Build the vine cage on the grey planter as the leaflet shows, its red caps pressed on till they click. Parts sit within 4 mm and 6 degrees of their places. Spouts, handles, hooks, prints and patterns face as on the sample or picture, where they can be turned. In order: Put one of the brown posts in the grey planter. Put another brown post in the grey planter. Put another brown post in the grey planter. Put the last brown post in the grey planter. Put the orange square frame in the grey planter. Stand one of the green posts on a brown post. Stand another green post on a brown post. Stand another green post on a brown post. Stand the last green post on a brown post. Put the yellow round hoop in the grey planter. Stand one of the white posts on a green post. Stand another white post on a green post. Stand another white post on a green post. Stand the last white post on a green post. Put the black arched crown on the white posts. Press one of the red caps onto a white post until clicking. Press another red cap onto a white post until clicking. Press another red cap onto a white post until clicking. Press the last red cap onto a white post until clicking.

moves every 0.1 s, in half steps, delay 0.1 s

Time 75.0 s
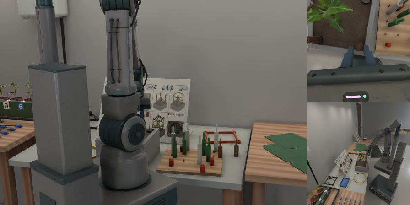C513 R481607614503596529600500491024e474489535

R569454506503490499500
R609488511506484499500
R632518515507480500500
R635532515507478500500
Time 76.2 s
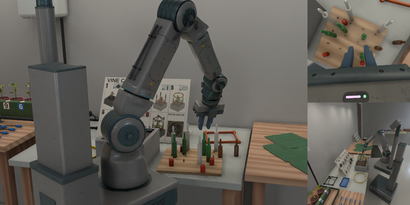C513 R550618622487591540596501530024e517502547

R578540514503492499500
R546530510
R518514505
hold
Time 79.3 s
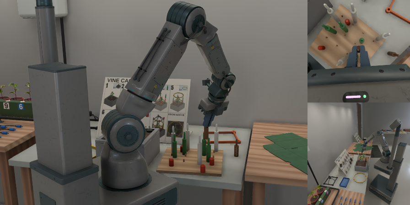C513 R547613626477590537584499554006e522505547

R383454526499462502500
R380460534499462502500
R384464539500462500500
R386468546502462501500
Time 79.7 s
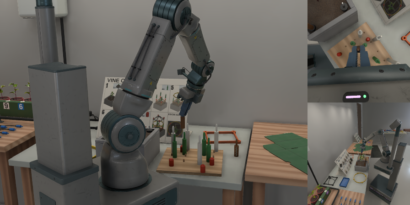C513 R523603631468590529567500575006e512500548

R387474551502464501500
R398482554499470502500
R412488554500478500500e487512547
R440498541500488500500
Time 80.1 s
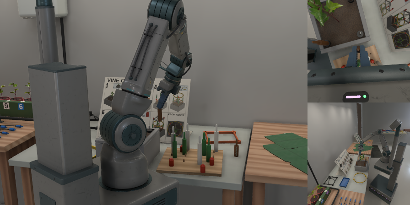C513 R501598641462590520546500589006e508500555

R465506527502494501500
R487506513
hold
hold
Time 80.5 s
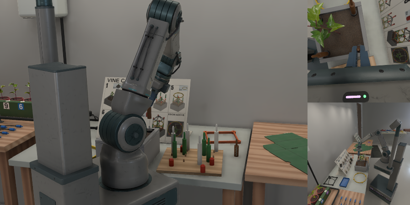C513 R492598648460590518540500591006e508502561

hold
hold
hold
R500514500
R500528500
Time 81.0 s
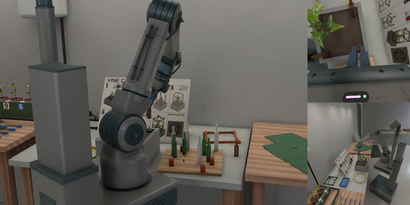C513 R492598648460590518541500591006e508502561

R500538500
R500540500
R498540499
R500538500
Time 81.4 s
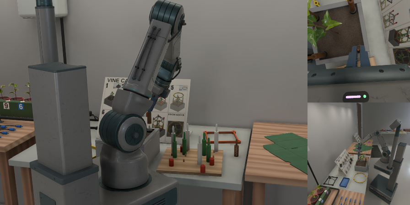C513 R492605648460590518541500591006e510504563

R500536500
R497536501
R497532501
R497526501
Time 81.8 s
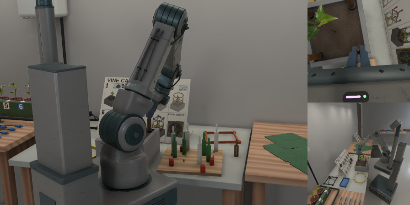C513 R492611648460590518541500591006e513507566

R498516499
R501504498
R501502498
hold
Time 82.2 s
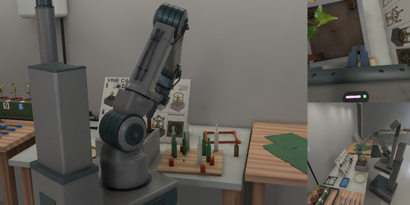C513 R492611648460590518541500591006e513507566

hold
R501502498498500499518
hold
hold
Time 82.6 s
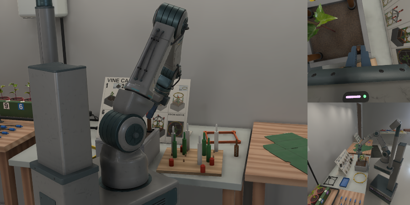C513 R492611648460590518541500591023e513507566

hold
R500490500
R500474500
R506452502500502500500
R517430504500504500500
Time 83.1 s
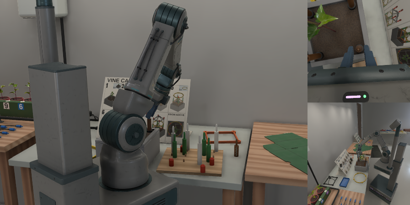C513 R492609648460590517541500591024e512506565

R544434513500512500500
R584460526502524501500
R617494538502536501500
R630520543501542503500
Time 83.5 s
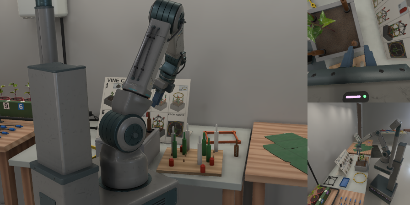C513 R500598650462590521549500587024e510503561

R629534545501546503500
R629544545502546501500
R628548544503546499500
R625552544503546499500
